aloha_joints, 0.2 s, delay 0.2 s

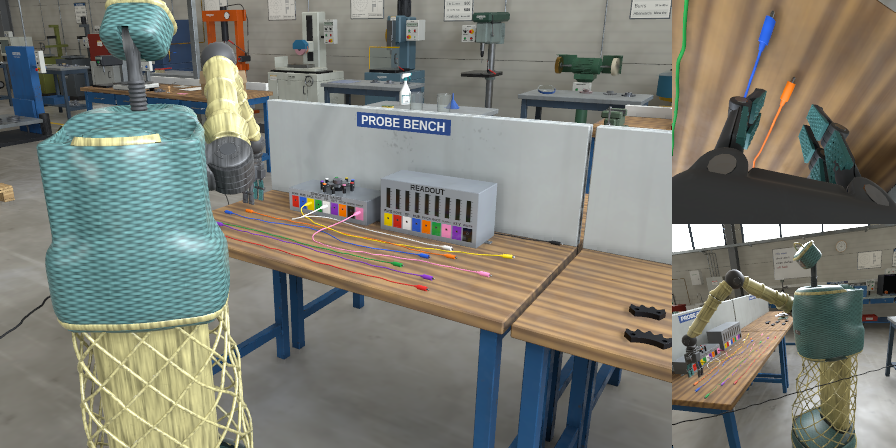R joints 123 -6 -12 86 28 -39 -79, 858 -252 68, 5 7 -100, 82 -57 0, 56. Torso joints 701. Base. Camera -1618 -339 774, 94 -10 -32, -11 -99 -2
[2.152, -0.098, -0.208, 1.496, 0.487, -0.682, -1.376, 0.50, 0.701, 0.000, 0.000, 0.000]

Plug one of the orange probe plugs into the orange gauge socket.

[2.125, -0.105, -0.213, 1.501, 0.518, -0.649, -1.314, 0.21, 0.701, 0.000, 0.000, 0.000]
